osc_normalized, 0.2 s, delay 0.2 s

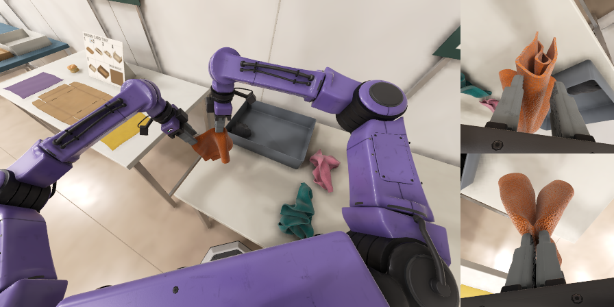R 523 -55 1091, 0 13 -99, -100 1 0, 7. L 524 46 1060, 0 -45 -89, 100 0 0, 34. Base. Head -11 54. Camera 122 -14 1491, 57 -12 -81, -20 -98 0

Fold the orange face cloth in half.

[0.000, 0.000, 0.000, 0.000, 0.000, 0.000, 0.86, 0.003, 0.123, 0.043, -0.107, 0.004, 0.000, 0.22, 0.000, 0.000, 0.000, 0.000, 0.000]
